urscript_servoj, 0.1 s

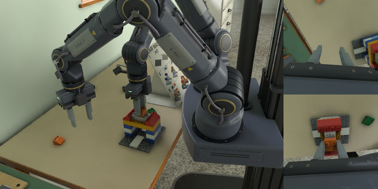R joints -46 44 0 107 -19 45 79, 328 71 124, -1 0 -100, -29 -96 0, 30. L joints -3 34 2 92 -25 58 -22, 502 199 160, 0 0 -100, -66 -75 0, 48. Torso joints 473. Base. Camera 141 846 639, 20 -85 -49, -98 -18 -7
servoj([-0.8030, 0.7747, -0.0018, 1.8714, -0.3362, 0.7801, 1.3724]) # right
rq_move(185) # right
servoj([-0.0582, 0.5998, 0.0371, 1.6106, -0.4425, 1.0079, -0.3826]) # left
rq_move(143) # left
set_torso([0.473])
set_base([0.000, 0.000, 0.0000])

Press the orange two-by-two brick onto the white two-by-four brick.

servoj([-0.8034, 0.7848, -0.0022, 1.8608, -0.3353, 0.7827, 1.3727]) # right
rq_move(255) # right
servoj([-0.0580, 0.6001, 0.0371, 1.6098, -0.4423, 1.0084, -0.3830]) # left
set_base([0.000, 0.000, -0.0002])
